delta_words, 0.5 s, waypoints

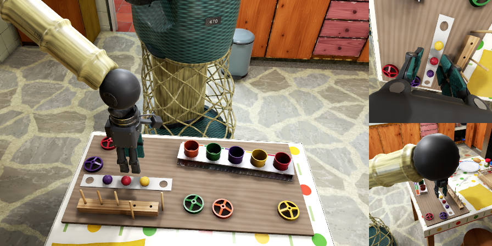R -128 608 506, 1 100 0, -9 0 -100, 43. Camera 1401, 1 68 73, 100 -2 0

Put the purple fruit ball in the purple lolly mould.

R left 59 down 26 near 16 ccw 2
